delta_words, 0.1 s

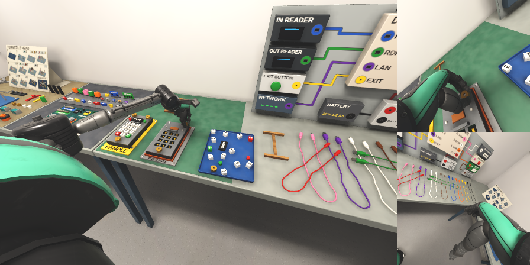R 478 142 -78, -1 100 0, 79 1 61, 96, tips 15 -12 123, 21 106 124, 4 106 125, -13 107 122, -28 104 102. L -76 458 616, 1 100 0, -28 0 -96, 13, tips 18 -34 124, 25 -62 126, 5 -62 125, -10 -43 56, -22 -42 51. Base. Camera 505, -2 64 77, 100 3 0

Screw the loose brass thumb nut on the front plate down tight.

R right 1 L right 1 down 1 near 1 tipaway 0 close 13t493472487i497517493m500514493r500500500l500500500 B500500500
